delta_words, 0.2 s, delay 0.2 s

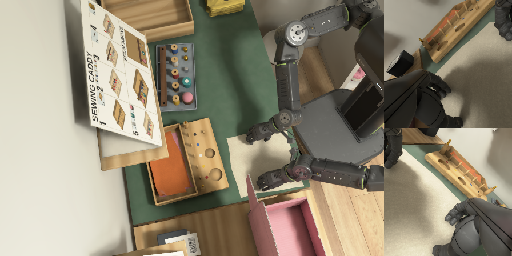R 206 1446 493, -1 100 0, -98 -1 -18, 46, tips 13 10 104, 17 68 105, 4 69 105, -11 69 102, -23 70 91. L 234 1446 332, -1 100 0, 98 1 18, 45, tips 12 -11 104, 17 -69 105, 4 -68 105, -11 -69 102, -24 -71 92. Base. Camera 1458, -4 93 36, 100 4 0

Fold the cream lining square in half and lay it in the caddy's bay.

R down 5 tipaway 0 close 19t501514499i500492500m500497500r500493500l500493500 L right 1 down 4 near 1 tipaway 0 close 19t501486498i500508500m500504500r500507500l500507500 B500500500
